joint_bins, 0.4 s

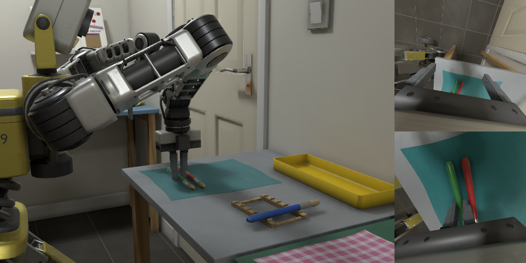R joints 117 2 -117 103 -66 61 -3, 351 38 15, 0 0 -100, 100 2 0, 13. L joints 116 64 -92 123 111 -102 -28, 337 244 150, 1 0 -100, 100 1 1, 110. Torso joints 235. Base. Camera -8 -978 347, 37 91 -20, 93 -38 -1

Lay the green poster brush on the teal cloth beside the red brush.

128 128 128 128 128 128 128 65 128 128 128 128 128 128 128 255 128 128 128 128
